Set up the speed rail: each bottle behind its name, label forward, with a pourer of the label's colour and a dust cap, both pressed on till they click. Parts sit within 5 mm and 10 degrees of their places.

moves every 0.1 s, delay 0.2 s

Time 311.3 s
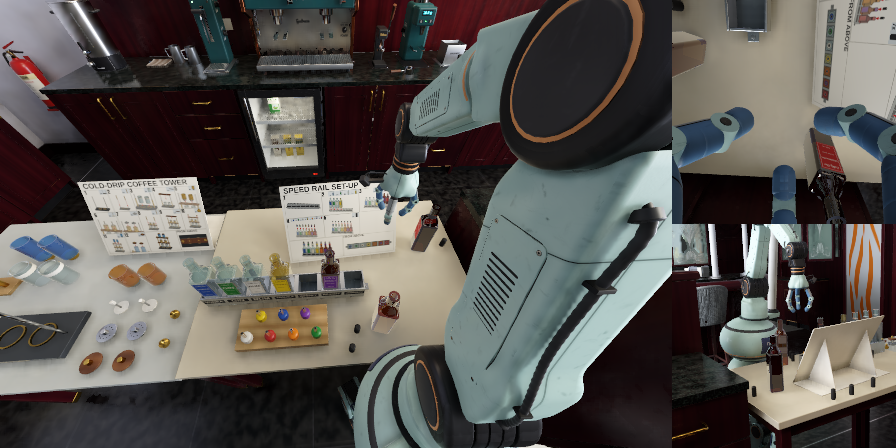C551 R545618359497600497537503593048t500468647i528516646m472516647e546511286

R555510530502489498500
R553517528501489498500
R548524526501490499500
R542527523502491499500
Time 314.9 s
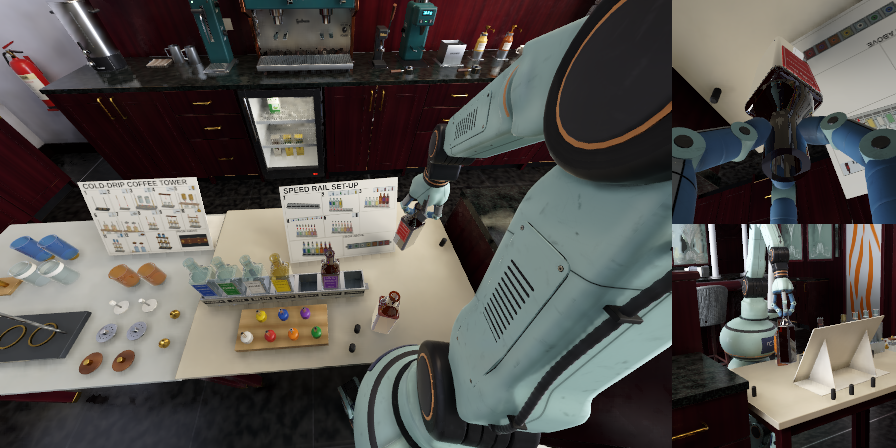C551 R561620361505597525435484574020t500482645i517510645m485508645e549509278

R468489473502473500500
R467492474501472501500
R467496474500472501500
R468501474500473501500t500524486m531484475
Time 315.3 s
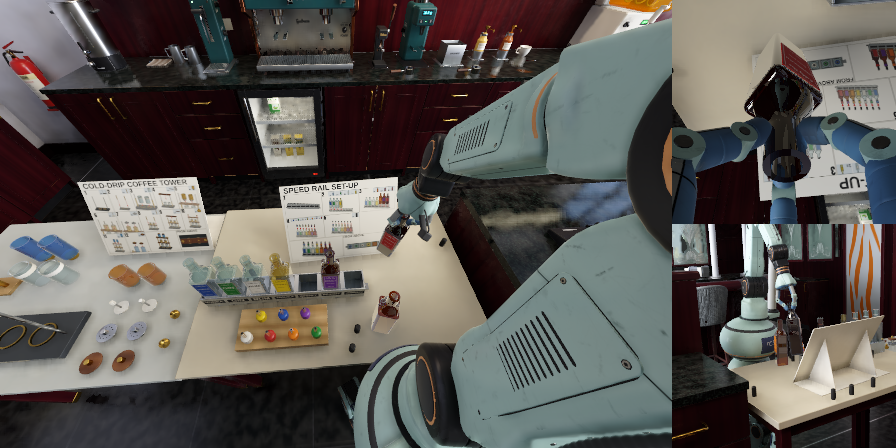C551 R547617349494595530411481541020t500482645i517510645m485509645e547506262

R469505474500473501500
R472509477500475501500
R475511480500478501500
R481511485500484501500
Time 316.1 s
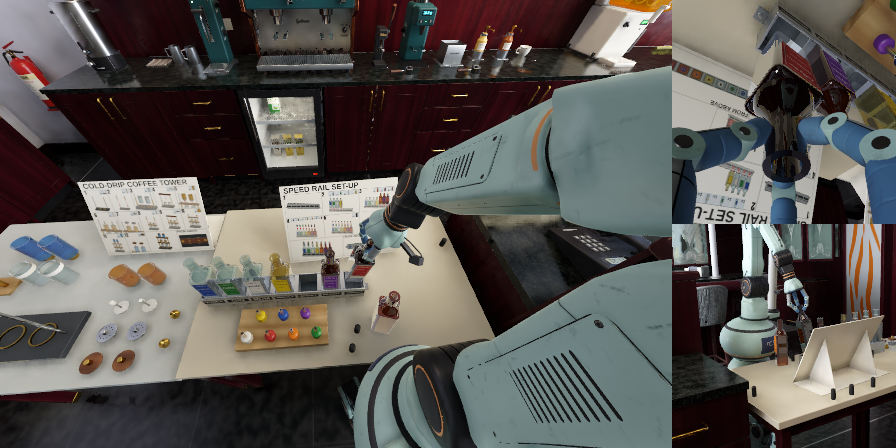C551 R525624332477595520404481481020t500482645i516510645m485509645e548506255

R500499499
hold
hold
R500496500t500523487i470480476m532484475
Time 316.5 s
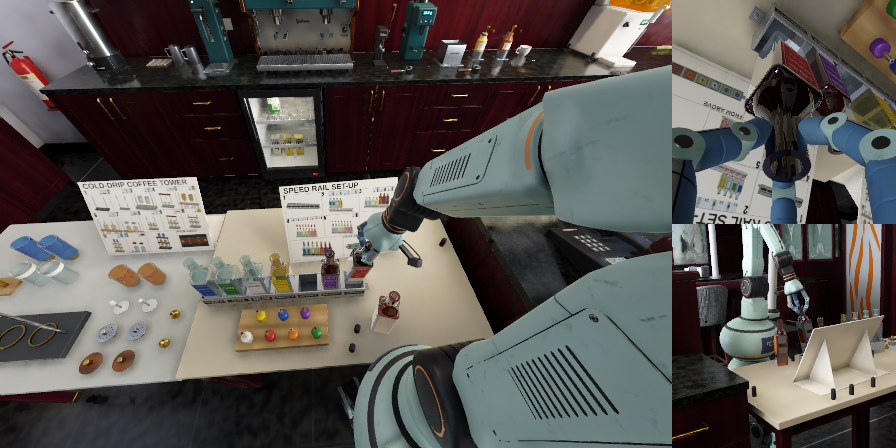C551 R525625331477595520404481480020t500482645i516510645m485509645e548506256

R500494500501499501500
R500493500
R500493499
R500495499500499501500
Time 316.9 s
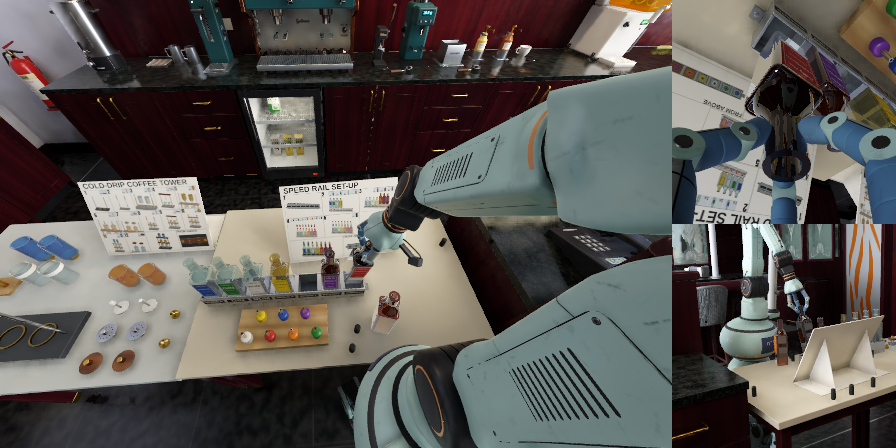C551 R525624332476595520404480479020t500482645i517510645m485509645e548506256

hold
R500498500
R500498500
hold
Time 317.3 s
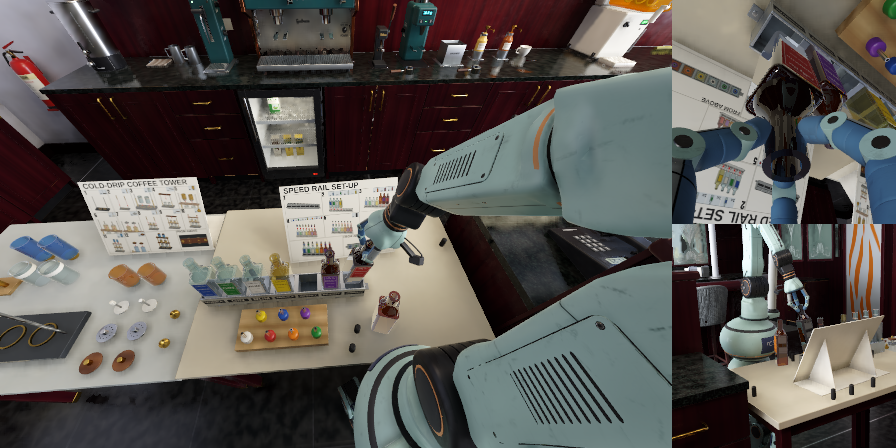C551 R525623331476595519405480478020t500482645i517510645m485509645e548506255

hold
R500501499
R500504499
R501505498
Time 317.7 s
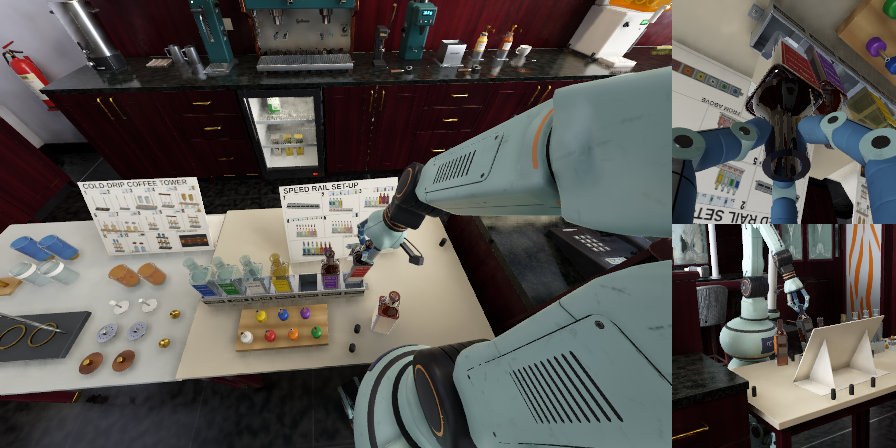C551 R525623331476595519405480478020t500482645i517510645m485509645e548506255

R503504497
R506503494
R508502492
R507501494500499500500
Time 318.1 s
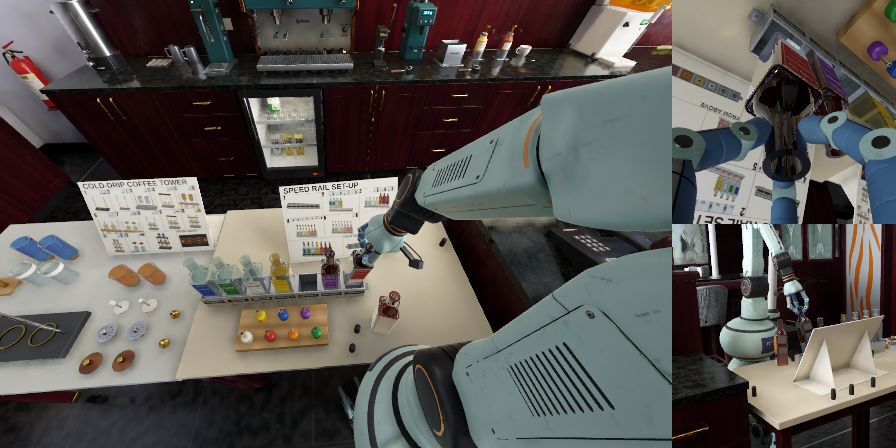C551 R525626331475595519405480478020t500482645i517510645m485509645e548506257

R504499497i469481476m532484474
hold
hold
R498493501
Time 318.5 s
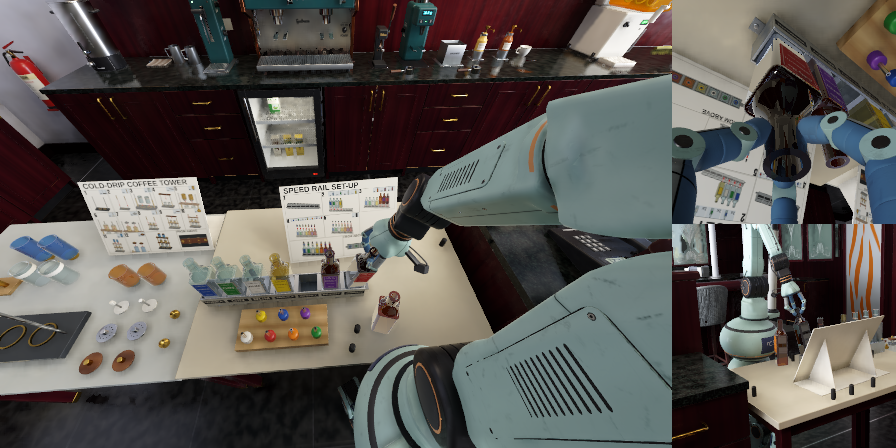C551 R528627329476595519405480477020t500482645i517510645m485509645e548506256

R496489504
R494488506501500501500
R492490507
R494493505
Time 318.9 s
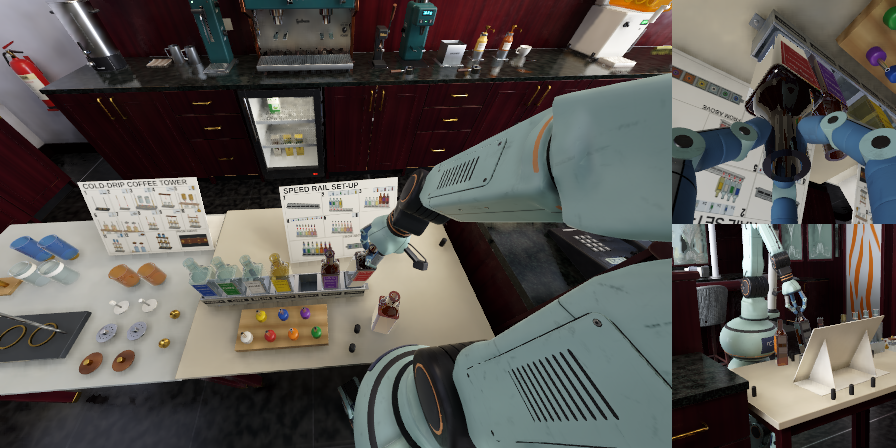C551 R526625330476595519405480477020t500482645i517510645m485509645e548506255

hold
hold
hold
hold
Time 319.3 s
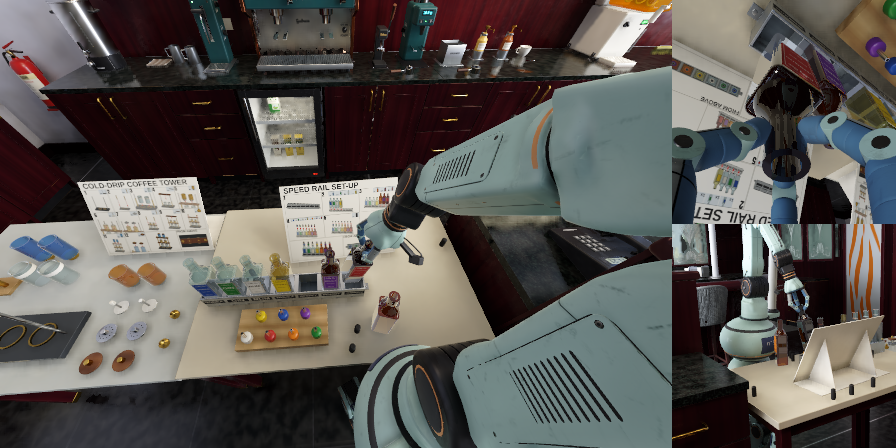C551 R524623331475595519405480477020t500482645i517510645m485509645e548506255

Rt501522488i468481475m532484473
R500500501
R500502501
R500503501
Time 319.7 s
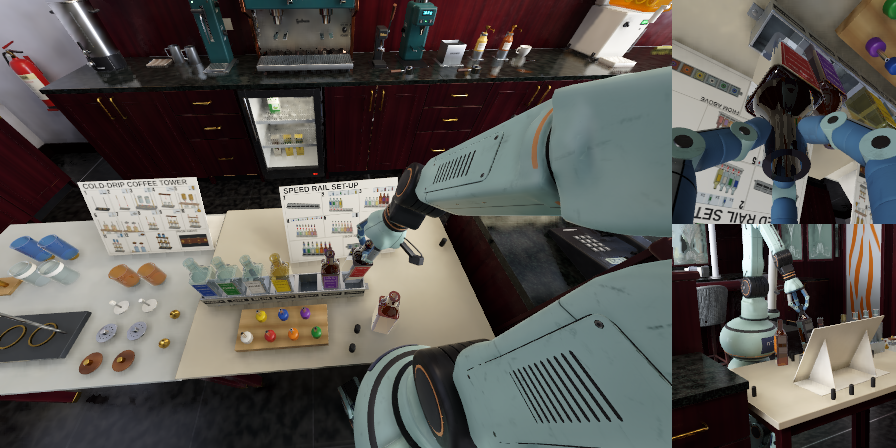C551 R524624332475595519405480477020t500482645i517510645m485509645e548506255

R501503500
R502503498
R503501497
R504500496
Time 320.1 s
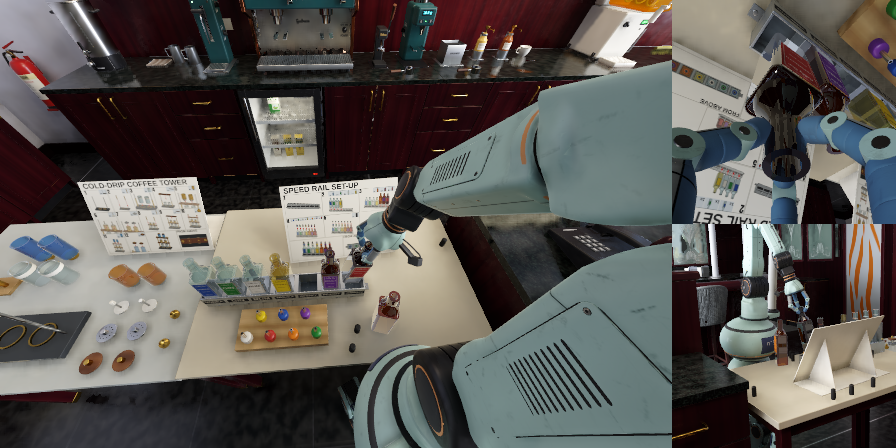C551 R525626332475595519405480477020t500482645i517510645m485509645e548506257

R505499496
R504499496
R505500496
R506500495
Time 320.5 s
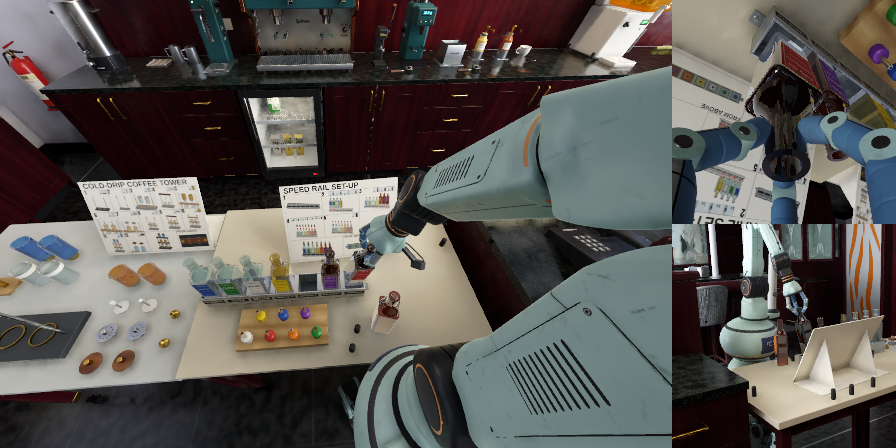C551 R526627330475595519405480477020t500482645i517510645m485509645e548506257

R505499496
hold
hold
hold
